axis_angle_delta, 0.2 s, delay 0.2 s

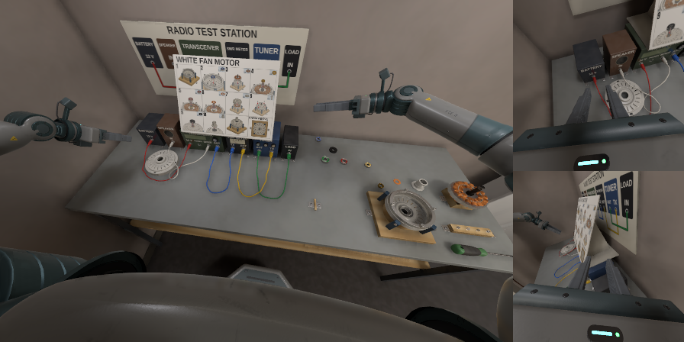R 742 -133 274, 24 91 -34, 86 -36 -37, 37. L 566 642 168, 66 -8 -75, -12 -99 0, 37. Base. Camera 127 12 662, 58 9 -81, 15 -99 0

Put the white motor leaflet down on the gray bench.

right position: 3.0 11.5 1.6; rotation: 0.54 0.27 0.79 19.9
left position: -0.1 0.1 0.0; rotation: 0.46 -0.75 -0.47 0.3
base: 0.0 0.0 0.0
